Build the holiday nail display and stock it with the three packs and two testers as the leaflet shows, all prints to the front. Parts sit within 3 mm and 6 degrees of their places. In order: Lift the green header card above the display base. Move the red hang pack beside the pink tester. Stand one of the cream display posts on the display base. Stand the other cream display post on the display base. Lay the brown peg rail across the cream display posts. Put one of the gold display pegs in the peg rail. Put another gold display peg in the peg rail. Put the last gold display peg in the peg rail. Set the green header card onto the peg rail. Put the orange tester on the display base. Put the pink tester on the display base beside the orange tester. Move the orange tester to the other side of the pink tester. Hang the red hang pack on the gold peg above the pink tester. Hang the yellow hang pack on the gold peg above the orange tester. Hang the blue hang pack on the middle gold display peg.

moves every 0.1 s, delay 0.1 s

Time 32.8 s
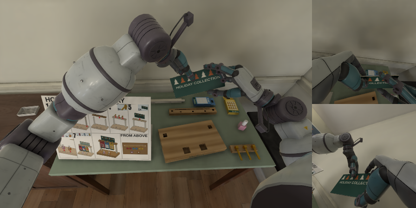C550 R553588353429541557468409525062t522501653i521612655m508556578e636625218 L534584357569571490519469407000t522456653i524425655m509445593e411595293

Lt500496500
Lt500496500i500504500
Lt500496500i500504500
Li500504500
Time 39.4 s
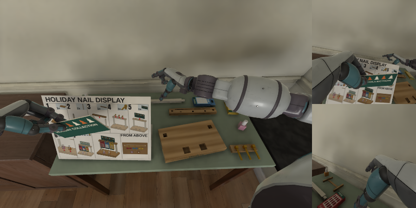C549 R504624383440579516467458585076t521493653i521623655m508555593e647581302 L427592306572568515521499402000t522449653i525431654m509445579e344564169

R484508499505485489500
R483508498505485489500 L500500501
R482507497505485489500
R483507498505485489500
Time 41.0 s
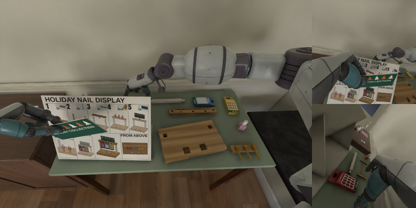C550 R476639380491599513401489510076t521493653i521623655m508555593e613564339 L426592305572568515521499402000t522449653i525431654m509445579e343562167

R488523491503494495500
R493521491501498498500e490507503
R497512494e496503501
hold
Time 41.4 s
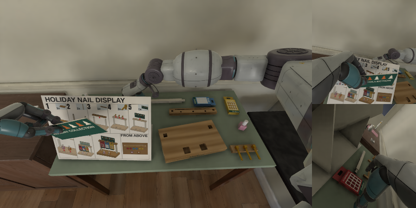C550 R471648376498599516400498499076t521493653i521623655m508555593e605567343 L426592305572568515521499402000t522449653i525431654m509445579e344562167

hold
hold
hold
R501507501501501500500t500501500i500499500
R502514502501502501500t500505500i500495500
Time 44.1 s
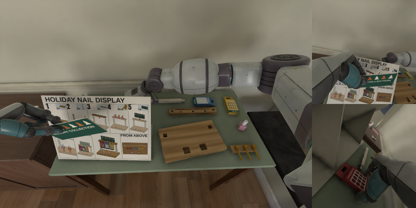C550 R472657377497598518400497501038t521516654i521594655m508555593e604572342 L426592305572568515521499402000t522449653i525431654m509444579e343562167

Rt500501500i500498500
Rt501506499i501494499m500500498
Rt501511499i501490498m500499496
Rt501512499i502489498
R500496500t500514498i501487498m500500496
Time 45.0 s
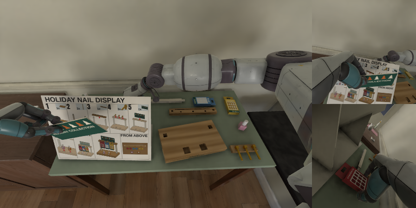C550 R473650377497598519400497500033t521519653i522591655m509554585e605569342 L426592305572568515521499402000t522449653i525431654m509444579e344562167

R546488500499498500500m500500496
R552496499499497500500
R554499497m500500497e540487476
R553499494499498500500m500501498e539485474
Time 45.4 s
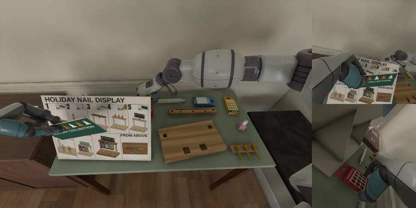C550 R493645377496598518400497498033t521519653i522591655m509554581e620563335 L426592305572568515521499402000t522449653i525431654m509444579e343562167

R552497492499498499500
R552497491499498499500
R552497491499498499500
R553497491499498500500
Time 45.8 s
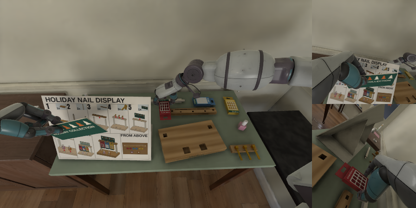C550 R515644373496598518400497495034t521519653i522591655m509555580e637557323 L426592305572568515521499402000t522449653i525431654m509444579e344562167

R553498490499498500500
R552497490499497500500
R552497490499497499500
R552497490499498499500
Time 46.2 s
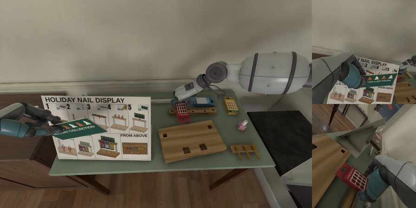C550 R537643369495598517400497491034t521519653i522591655m509555580e651552308 L426592305572568515521499402000t522449653i525431654m509444579e343562167

R552499489499498499500
R552500488499498500500
R552501488499498500500
R551502489
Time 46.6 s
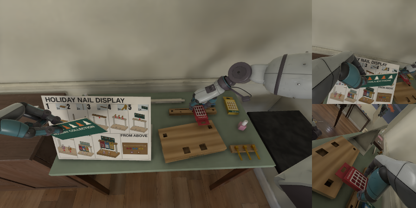C550 R560642364495598517401497489034t521519653i522591655m509555580e661544293 L426592305572568515521499402000t522449653i525431654m509444579e343562167

R551504489499499499500
R551506489e512488472
R551507489499499500500e511491472
R547508490
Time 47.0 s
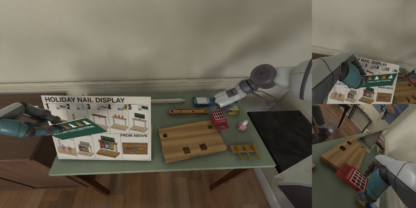C550 R582643358495598517401498487034t521519653i522591655m509555580e667536280 L426592305572568515521499402000t522449653i525431654m509444579e344561167

R536514493
R524523494
R511523498
R503520500
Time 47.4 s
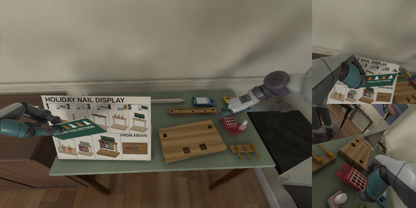C550 R596651355495599516401497487034t521519653i522591655m509555580e669535274 L426592305572568515521499402000t522449653i525431654m509444579e343562167

R499511500
hold
hold
hold
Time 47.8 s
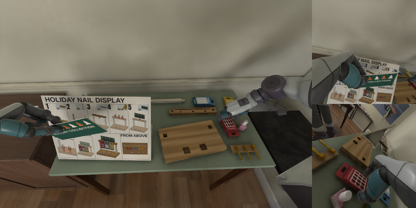C550 R596655355495599516401497487034t521519653i522591655m509555580e669536276 L426592305572568515521499402000t522449653i525431654m509444579e343562167

R500501500
hold
hold
hold
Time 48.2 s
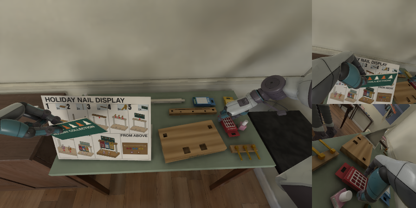C550 R596655355495599516401498487034t521519653i522591655m509555580e669536276 L426592305572568515521499402000t522449653i525431654m509444579e343562167

R500504501
R500509503500500499500
hold
R500502502
hold
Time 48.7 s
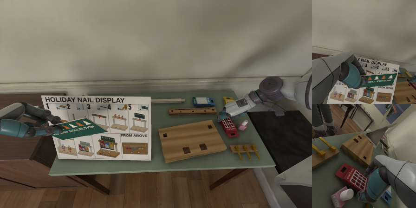C550 R596657356496599516401498487034t521518653i522591654m509555580e668537277 L426592305572568515521499402000t522449653i525431654m509444579e343562167

R500501500
Rt501510499i501491499m500501499
Rt500503500i500497500m500500499
Rt500499500i500501500m500499500
Rm500499501
Rt500499500
Ri500501500
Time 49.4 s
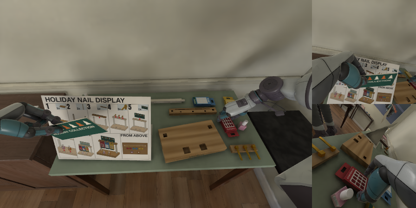C550 R596657356496599516401498487037t521517653i522593655m509555579e668537277 L426592305572568515521499402000t522449653i525431654m509444579e343562167

Rt500497500i500503500
Rt501494500i500509500m500500504
Rt500493500i500510500m500500507
Rt500497500i500507500m500499509
Rt500501500m500500507
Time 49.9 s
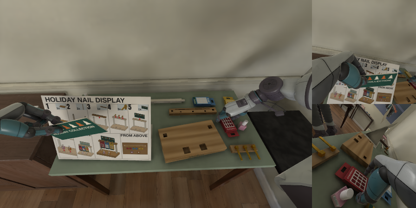C550 R596657356496599516401498487047t522510653i522602655m509555585e668537278 L426592305572568515521499402000t522449653i525431654m509444579e343562167

Rm500500506
hold
hold
Rm500500501
hold
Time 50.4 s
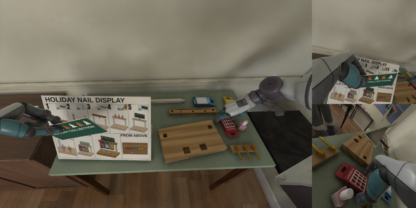C550 R596657356496599516401498487046t522512653i522603655m509554592e668537278 L426592305572568515521499402000t522449653i525431654m509444579e343562167

R500498500
R500491499
R501482498500499500500
R502473495
R502468494
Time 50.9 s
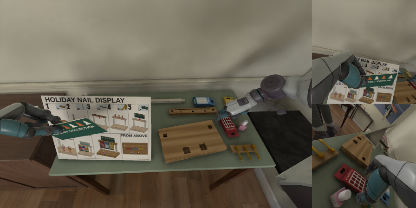C550 R596654356496599516401498486046t522512653i522603655m509554593e669536275 L426592305572568515521499402000t522449653i525431654m509444579e343562167

R501472494
R501480496
R501490498
hold
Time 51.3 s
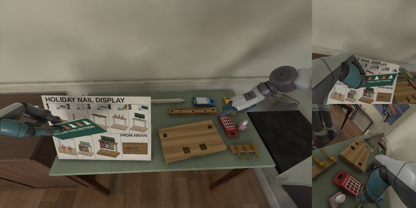C549 R597642354496599517401499486046t522512653i522603655m509554593e671532269 L426592305572568515521499402000t522449653i525431654m509444579e343562167

hold
hold
R485499504500499500500t500502500i500498500
R470497509501497501500t500505500i500495500
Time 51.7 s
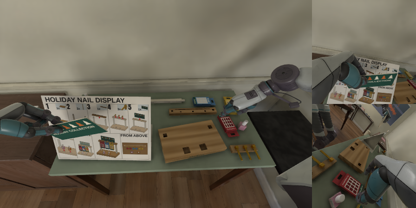C550 R597641353496599516401498486046t522512653i522603655m509554593e671531268 L426592305572568515521499402000t522449653i525431654m509444579e343562167

R458497512501495502500t500508500i500492500
R452497514501495502500t500510500i500490500
R448497515502495502500t500511500i501489500
R448496515502494502500t500510500i501490500
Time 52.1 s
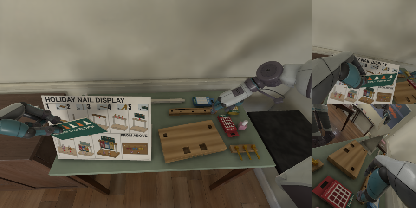C550 R581640358493598517402496480035t522519653i522595655m509554593e668536278 L426592305572568515521499402000t522449653i525431654m509444579e343562167

R449498515502493503500t500508500i501495500
R449499515502492504500t500503500i500497500
R450502515503491504500t500499500
R450504516503489505500t500503499i500494499m500500499e476517538
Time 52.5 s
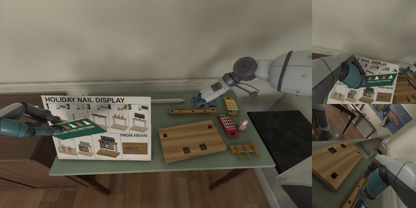C550 R558639365487598518405493470020t522530654i523587655m509554593e661544294 L426592305572568515521499402000t522449653i525431654m509444579e343562167

R450508516504487506500t500501500i500499500m500500501
R451509516505485507500t500503500i500498500m500501500
R451512513504485506500t499500500i500502500m500500501
R450511511504486506500i500501500
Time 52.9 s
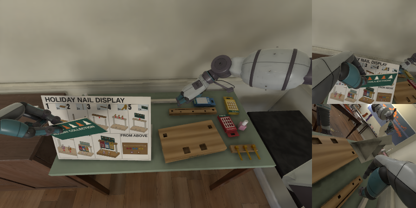C550 R536642372476595520413488452018t522531653i523584655m509554593e649552310 L426592305572568515521499402000t522449653i525431654m509444579e343562167

R448509508504487506500t500499500e465521532
R448508504503488505500e465518529
R448507501503489505500e465517527
R448506499503490504500e464517525
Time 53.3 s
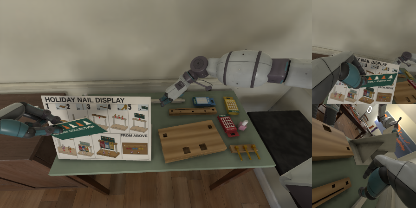C550 R514646376464592518426484435018t521531653i523585655m509554593e634562324 L426592305572568515521499402000t522449653i525431654m509444579e343562167

R448505497503490504500e464516523
R447502496503490504500e463515521
R447502495503489505500e461516520
R448500495504487506500e459515518
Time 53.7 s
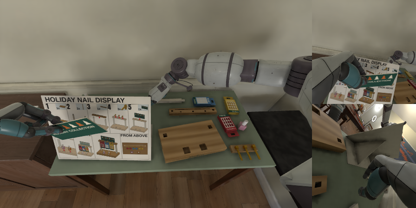C550 R491648375456588516438483424018t521531653i523585655m509554593e618569335 L426592305572568515521499402000t522449653i525431654m509444579e343562167

R451499494505486506500e459514516
R454497494505485506500e459513515
R459497494504484507500e461513513
R463494495504483507500e462510511
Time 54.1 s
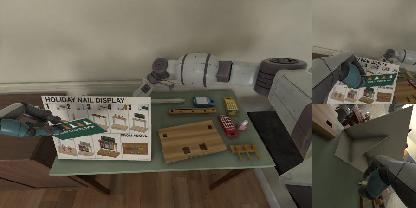C550 R469648372446583511456483412018t521531653i523585655m509554593e601575342 L426592305572568515521499402000t522449653i525431654m509444579e343562167

R467493495505483507500e464508509
R469493494505483507500e464506508
R470495494504484506500e463506507
R469495495504484506500e461505507
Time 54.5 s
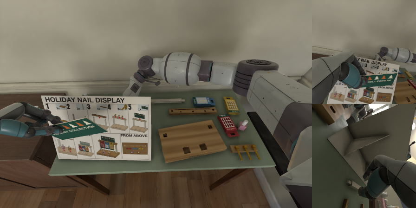C550 R454645370436576501482486403018t521531653i523585655m509554593e585579346 L426592305572568515521499402000t522449653i525431654m509444579e343562167

R469502495504486505500e460506505
R469509495503489504500e462508503
R475515496502494503500e469509500
R483518497501498501500e479509498
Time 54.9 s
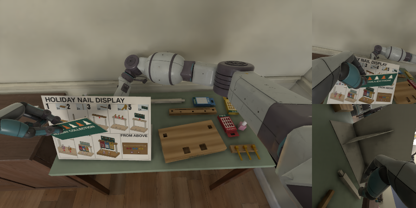C550 R440645367430571490504490401018t521531653i523585655m509554593e568582348 L426592305572568515521499402000t522449653i525431654m509444579e344562167

R492510500
R498505499
hold
hold
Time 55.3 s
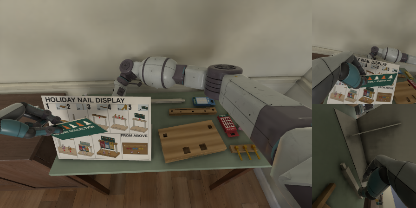C550 R435650366430571489506491401018t521531653i523585655m509554593e562585348 L426592305572568515521499402000t522449653i525431654m509444579e343562167

hold
R499510505500501501500
R497519510499502501500
R496521508499502501500
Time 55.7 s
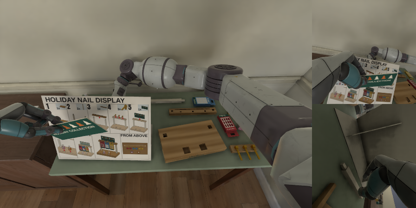C550 R435651367429570490505491401018t521531653i523585655m509554593e562586348 L426592305572568515521499402000t522449653i525431654m509444579e343562167

R495515503
R498509500500501500500
hold
R500499500
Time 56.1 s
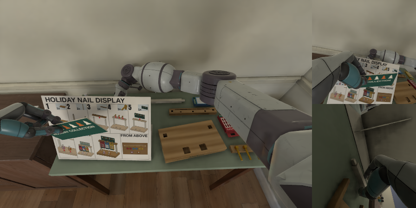C550 R434659369429569490504490401018t521531653i523585655m509554593e558590346 L426592305572568515521499402000t522449653i525431654m509444579e344562167

hold
Rt500502500i500499500
Rt500505500i500496500
Rt500505500
Rt500505500i500496500
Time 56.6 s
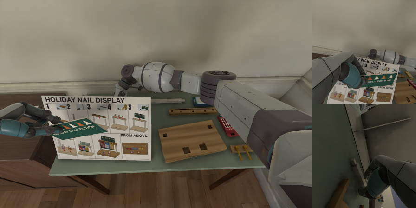C550 R434658369429570491503490401016t522532653i523584655m509554593e558590346 L426592305572568515521499402000t522449653i525431654m509444579e343562167

Rt500504500i501496500
Rt500504500i501496500
Rt500504500i501496500
Rt500504500i500496500
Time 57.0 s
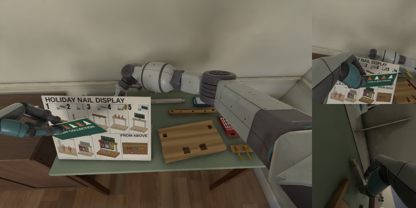C550 R434658369429569491503490401008t522538653i524579655m509554593e558590346 L426592305572568515521499402000t522449653i525431654m509444579e343562167

Rt500504500i500496500
Rt499500500i499500500
Rt500504499i500496499m500500498
Rt501509497i502492497m500499496
R500498500t501511496i502489496
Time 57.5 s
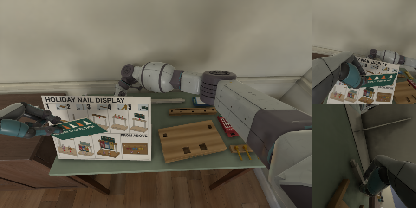C550 R434658369429570491503490401004t521540653i524576655m509554593e558590346 L426592305572568515521499402000t522449653i525431654m509444579e343562167

R500487500m500500496e504491505
R503474500t501511497i501489497m500500496e509485507
R517470500499501499500m500500496e523484506
R533474499498502497500m500500496e536486503
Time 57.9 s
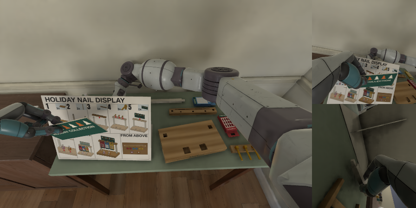C550 R434653369429570491503491401002t522542653i524575654m509554588e561586347 L426592305572568515521499402000t522449653i525431654m509444579e344562167

R547483499497503496500m500500496e545488500
R553488499496503496500e547489496
R556492499495504494500m500500496e547490494
R555492498494505493500e545488493
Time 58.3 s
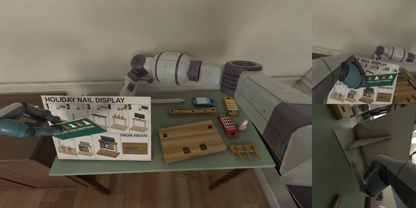C550 R452644369432573492498487401002t522542653i524575654m509554583e579580347 L426592305572568515521499402000t522449653i525431654m509444579e343562167

R553492497492507491500e543487492
R550491496491509489500m500502498e539485491
R545493495490509487500e533486492
R538492496490510487500e527486493
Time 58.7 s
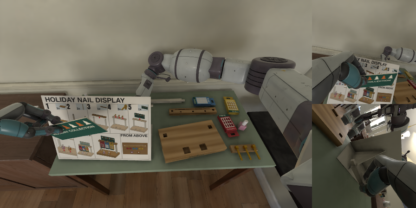C550 R475641367441580491485478404002t522542653i524575654m509554580e598575343 L426592305572568515521499402000t522449653i525431654m509444579e343562167

R533494495489510487500e522488494
R529493496490510487500
R525494495490510487500
R523494496490510487500
